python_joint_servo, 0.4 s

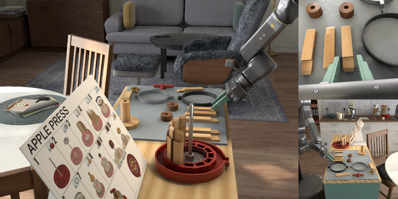R joints 27 50 87 72 37 -113, 604 -153 36, 62 33 -71, 47 -88 0, 33. Torso joints 506. Base. Camera 33 1027 561, 56 -75 -36, -80 -59 -1
arm.servo_j([0.468, 0.878, 1.513, 1.260, 0.652, -1.975])
arm.gripper.move(0.033)
torso.move(0.506)
base.move(0.000, 0.000, 0.000)

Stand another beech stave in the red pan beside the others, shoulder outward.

arm.servo_j([0.471, 0.904, 1.506, 1.290, 0.656, -2.015])
